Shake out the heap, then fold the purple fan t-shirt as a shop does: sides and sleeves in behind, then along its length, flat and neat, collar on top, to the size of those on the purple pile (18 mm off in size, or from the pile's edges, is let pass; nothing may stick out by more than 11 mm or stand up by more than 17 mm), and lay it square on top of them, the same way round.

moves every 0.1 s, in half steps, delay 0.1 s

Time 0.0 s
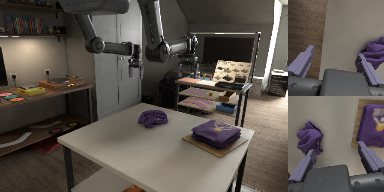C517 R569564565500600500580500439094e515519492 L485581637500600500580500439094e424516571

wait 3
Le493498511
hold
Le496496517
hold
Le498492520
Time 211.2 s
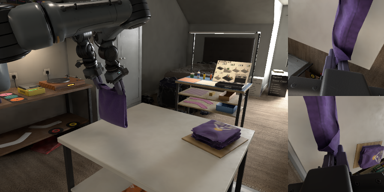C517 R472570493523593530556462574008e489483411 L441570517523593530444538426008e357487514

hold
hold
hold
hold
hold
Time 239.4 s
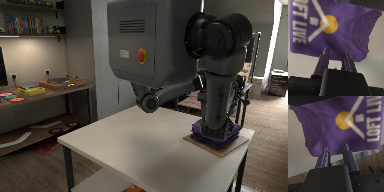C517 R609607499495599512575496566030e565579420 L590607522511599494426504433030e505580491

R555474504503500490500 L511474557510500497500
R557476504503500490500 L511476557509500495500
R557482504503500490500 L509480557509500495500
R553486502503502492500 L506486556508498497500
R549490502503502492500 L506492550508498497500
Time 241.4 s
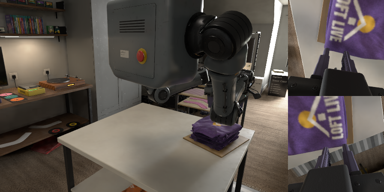C517 R628604512500599513575491566030e577570432 L606604539513599499426509433030e518572502

R484532522497500510500 L524534479490500503500
R486534518497500508500 L518534482490500503500
R489534511497500506500 L513534486492500503500
R493530509499500506500 L509532489494500503500
R494526505 L506528495
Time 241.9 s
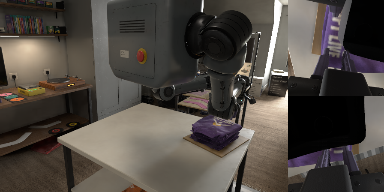C517 R625613517492599510575499567030e576566438 L611613534510599490425501434030e525568500

R498524502 L502526500
R500528498 L498526500
R502528500 L498528500
R500528500 L500528500
R500526500 L500526500
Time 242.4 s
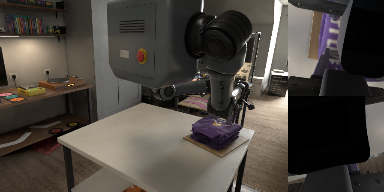C517 R624621518491599511575500567030e576566439 L612621534510599490425500433030e525568500

R500522500 L500522500
R500518500 L500518500
L500510500
R500504498
hold
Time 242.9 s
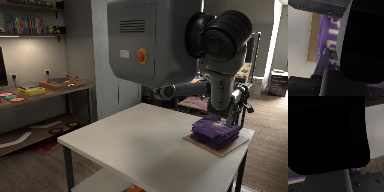C517 R624625518491599511574500567030e576566439 L612625534510599490425501433030e525568500

hold
R500492498 L498492500
R500480498 L498480500
R500470500 L500470500
R500464500 L500464500
R500464500 L502464500
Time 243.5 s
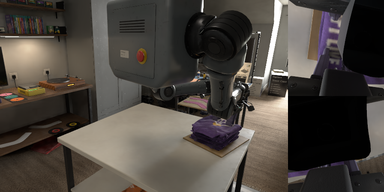C517 R624621518491599511575500567030e576566439 L612621534510599490425500433030e525568500

R502468498498500500500 L498468502500500502500
R509476487493500495500 L488476515505500507500
R519484476489500491500 L475484529509500509500
R521498469 L470498534507500507500
R519510472498500498500 L471512531
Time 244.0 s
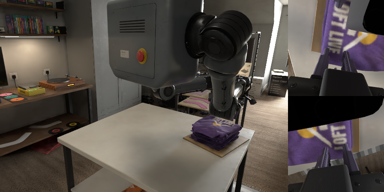C517 R626614515494600506575500567030e578566437 L609613537506600493425500433030e524568502

R510520483 L484518518
R503522494 L495524507
R500526498 L500526502
R500530500 L500528500
R500530500 L500528500
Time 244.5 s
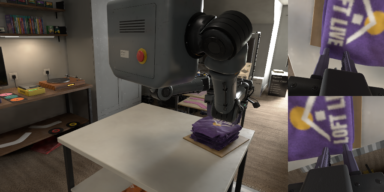C517 R629618511495600505574500567030e578568435 L605619542504600494425500433030e522569504

R500526500 L500528500
R500522500 L500524500
R500518500 L500518500
R500512500 L500510500
hold
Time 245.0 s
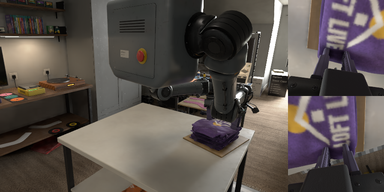C517 R629625511495600505575500567030e578568435 L605625542504600494425500433030e522569504

hold
hold
R500492500 L498492498
R500478498 L498478498
R500468500 L500468500
R500464500 L502464500
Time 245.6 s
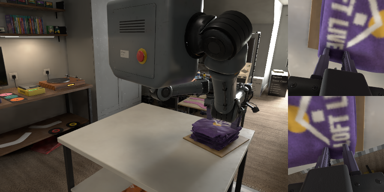C517 R629623511495600505575500567030e578568435 L605623542505600495425500433030e522569504

R500464500 L502464500
R496468496 L496468496
R472476481 L475476473
R445486462 L454486449
R432502449 L440502434500500500500
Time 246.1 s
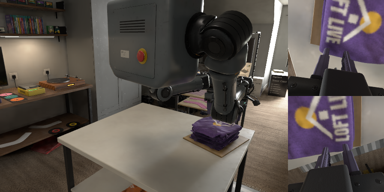C517 R627614510496600506575500567030e577570433 L604614540505600495425500433030e520571502

R438512455e468536447 L445512440e438536469
R465518474 L468518465
R489522493 L493522489
R502526502 L502526502
R502528502 L502528502
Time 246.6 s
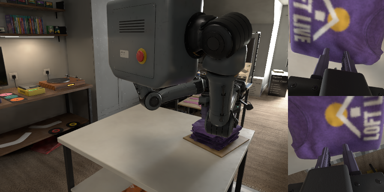C517 R615617500495600505575500567030e569577423 L593617528505600495425500433030e508578495

R498528500 L498530500
R498526500 L498528498
R500522500 L500522500
R500518500 L500516500
R500510500 L500510500
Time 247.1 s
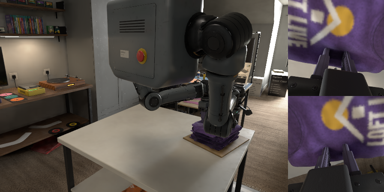C517 R615624501495600505575500567030e568578423 L593624528505600495425500433030e508579495

hold
hold
R500492498 L498494498
R500480498 L498482498
R500468500 L500472500
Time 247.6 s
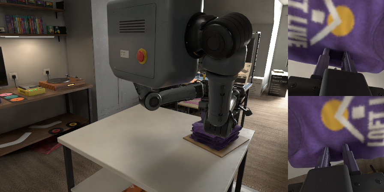C517 R615624501495600505575500567030e568578423 L593624528505600495425500433030e508579495

R500462500 L500464500
R502464502 L500464500
R496470496 L496468498
R475476479 L476476481
R453486461 L451486461
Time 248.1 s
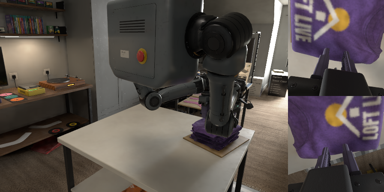C517 R614614500495600505575500567030e569577423 L592614527505600495425501433030e508579495

R440502450 L436502451
R442510454 L440512454
R469518473 L465518474
R491524493 L491522491
R502526502 L502524502
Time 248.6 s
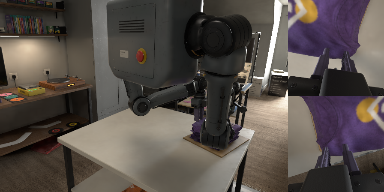C517 R602616490495600505575500567030e562583411 L579617517505600495425500433030e494583489

R502528500 L502528502
R500528498 L500530500
R498526500 L500526498
R500520502 L500520500
R500516500 L500516500
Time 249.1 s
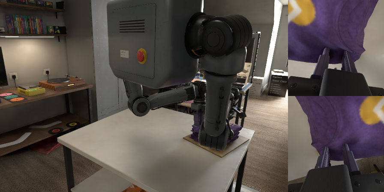C517 R602624490495600505575500567030e560583410 L579624517505600495425500433030e493584488

hold
hold
hold
R498494498 L498494500
R498482498 L498482498
R500472500 L500470500
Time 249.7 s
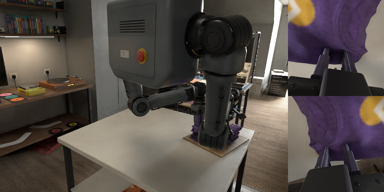C517 R602624490495600505575500567030e560583410 L579624517505600495425500433030e493584488

R500464500 L500462500
R502458500 L500458500
R502456500500500500540 L500456502500500500540
R510458501502500498540 L503458508502500500540
R518462502501500494540 L504460516506500497540
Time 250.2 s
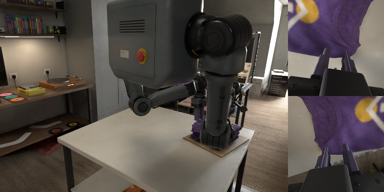C517 R602614490495600505575500567030e562583411 L579614517505600495425500433030e495583489

R528462501503500492540e528496501 L503462524507500495540e501498524
R532460500505500491540 L501460528507500495540
R538460500505500491538 L504458536509500493540
R544460501505502489500 L507460540511500493537
R546462501505502487500 L505462546513500492500
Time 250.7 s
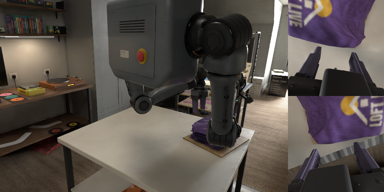C517 R610603490503600509574492566084e568581411 L580603524510600502426508434071e496583495

R548464501507500487500 L503464548511498493500
R548470499507500487500 L503470548511498493500
R546474499505500489500 L505474546511500495500
R544478499505500491500 L505480544509500495500
R538482500503500492500 L504484538507500495500
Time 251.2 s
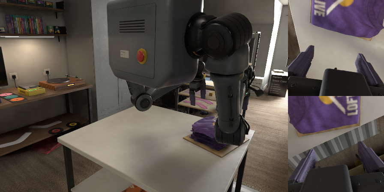C517 R623594490514598514573480565094e575580412 L581594537516598513427521435094e497581502

R522490499501500494500 L501492522
hold
R500500498 L500500500
hold
hold
